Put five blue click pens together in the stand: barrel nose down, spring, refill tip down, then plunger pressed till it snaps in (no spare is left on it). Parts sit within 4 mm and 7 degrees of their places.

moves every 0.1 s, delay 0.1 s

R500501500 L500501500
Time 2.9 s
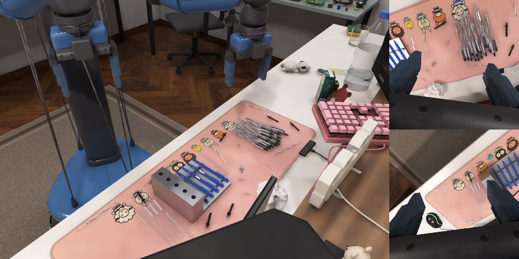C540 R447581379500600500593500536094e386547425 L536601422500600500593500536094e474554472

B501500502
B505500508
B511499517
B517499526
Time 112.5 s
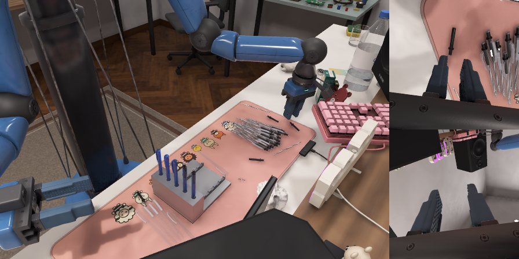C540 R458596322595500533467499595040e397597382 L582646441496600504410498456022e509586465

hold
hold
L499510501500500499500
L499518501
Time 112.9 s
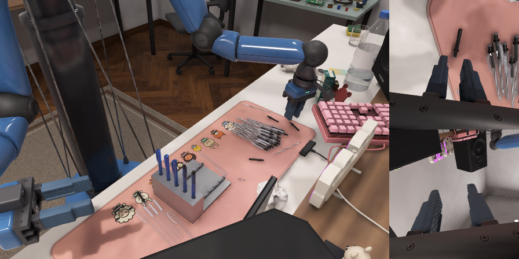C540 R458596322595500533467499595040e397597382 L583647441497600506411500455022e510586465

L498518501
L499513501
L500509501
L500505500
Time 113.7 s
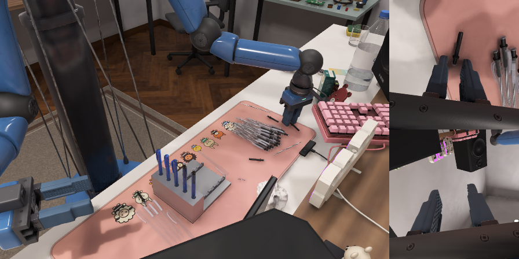C540 R458595322595500533467500595040e397597382 L583653442497600506411500455022e510586465

hold
hold
hold
hold
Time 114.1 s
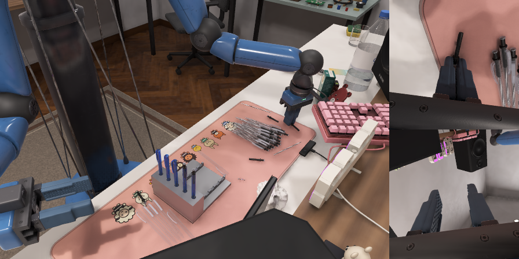C540 R458596322595500533467499595040e397597382 L582653442497600506411501455004e510586465

hold
hold
L500496500499501500500
L499490499498503500500
L496486497495511499500
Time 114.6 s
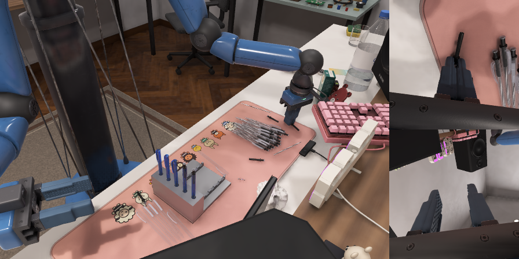C540 R458596322595500533467499595040e397597382 L583653442497600506411500455004e509586465

L491485494492520498500
L483483491490527497500
L478481488488531496500
L474481485487532495500
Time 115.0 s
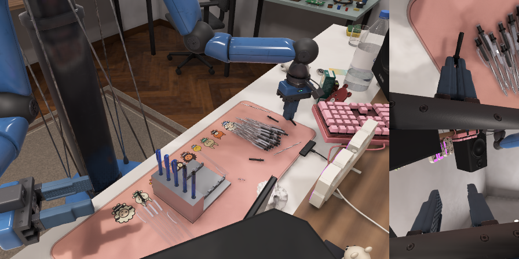C540 R458596322595500533467499595040e397597382 L577644438501600493401500487004e500591469

L471482484487533495500
L470482482488533493500
L470483481488531492500
L469484480487531491500
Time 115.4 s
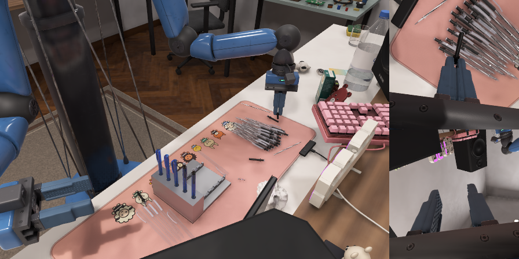C540 R458595322595500533467499595040e397597382 L565635431503596473407512535004e488596473

L469484480486531490500
L468484479486530488500
L468484478487529487500
L468484477487529486500
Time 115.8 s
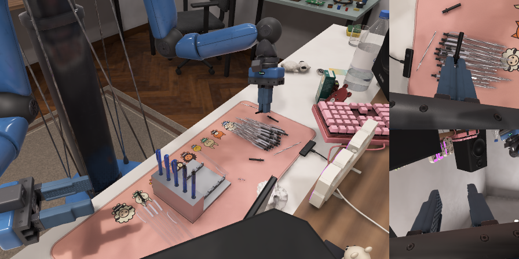C540 R458595322595500533467499595040e397597382 L551628422502588453435536567004e476598477

L469485476486528485500
L468485476486527484500
L468485475485526483500
L468486474485525482500
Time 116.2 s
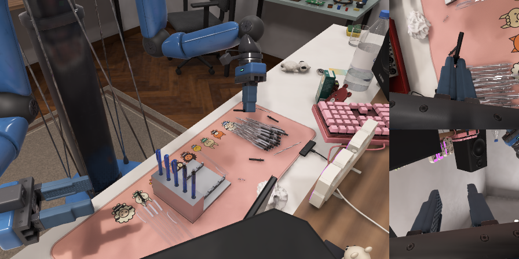C540 R458596322595500533467499595040e397597382 L538621413499579438472559576004e469599480

L469486474485524481500
L469486472484523480500
L469486471483522479500
L470486471483521478500
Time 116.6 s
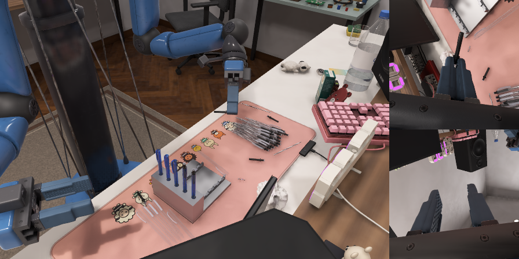C540 R458595322595500533467499595040e397597382 L523614400493561421524578558004e459598485

L470487471483519478500
L470488469482517477500
L471489468482516476500
L472489467482514474500
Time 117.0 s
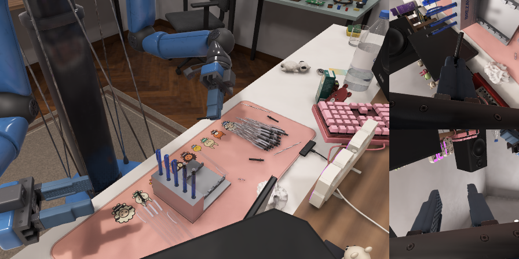C540 R458595322595500533467499595040e397597382 L511608388488545412559575530004e456598488

L473490466481513474500
L474491466481511474500
L476492465481509473500
L478494466481506474500
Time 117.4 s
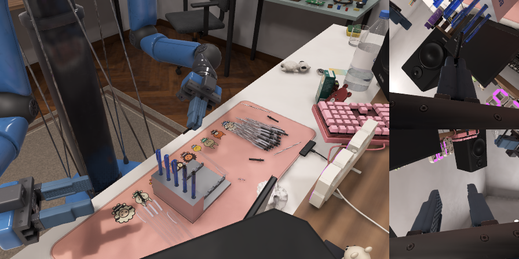C540 R458595322595500533467499595040e397597382 L497603372483522404589545494004e459598490

L482496469482504475500
L487499476486502478500
L492502484489501482500
L496505491493501488500
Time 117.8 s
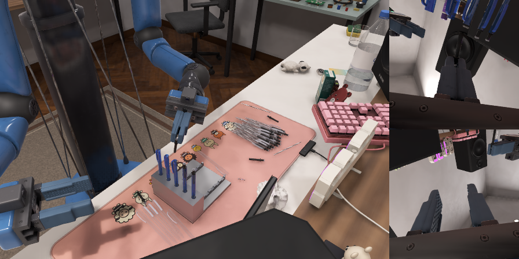C540 R458596322595500533467499595040e397597382 L490601360482504402598509482004e463598487

L499506497496500494500
hold
L500503500
hold
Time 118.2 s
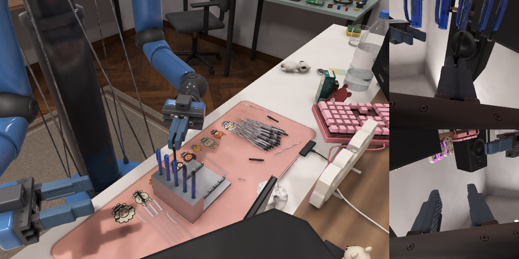C540 R458596322595500533467499595040e397597382 L490602358482500402598500482004e463598487

L500501500
hold
hold
L499502501500501500500
L499503501
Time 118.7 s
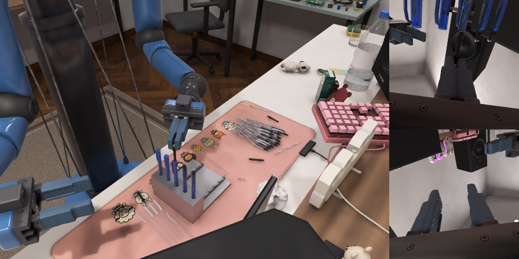C540 R458596322595500533467499595040e397597382 L489602358482500402598500482004e463598486

L500505500
L500507500
L500508500
hold
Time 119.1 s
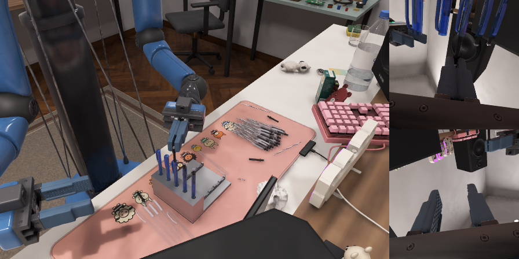C540 R458596322595500533467499595040e397597382 L489605358481500402598500481004e463598486

hold
hold
L500500499500500504500
L500499498501500507500
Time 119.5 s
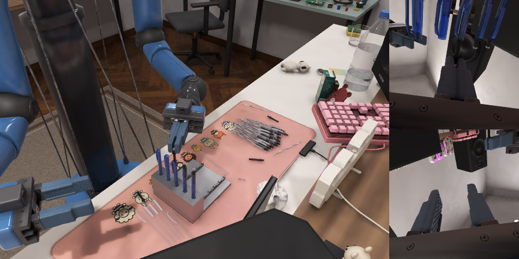C540 R458595322595500533467499595040e397597382 L489605358481500402598502481004e463598486

L500500498501500506500
L500502499
L500506500
L500510500500500499500
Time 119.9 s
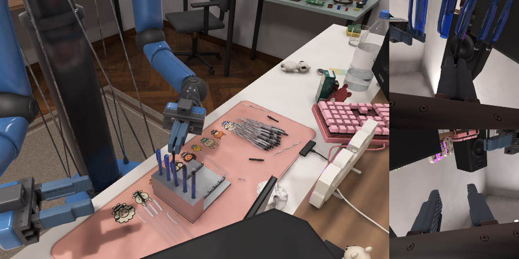C540 R458595322595500533467499595040e397597382 L489605358481500402598507481004e464598486

L500512500499500497500
L500514500499500495500
L500514500500500495500
L500513500501500497500
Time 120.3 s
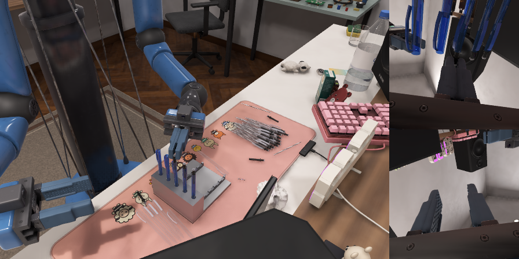C540 R458596322595500533467499595040e397597382 L490610358481500402598502481004e464599485

L500511500502500498500
L500509500502500499500
hold
hold
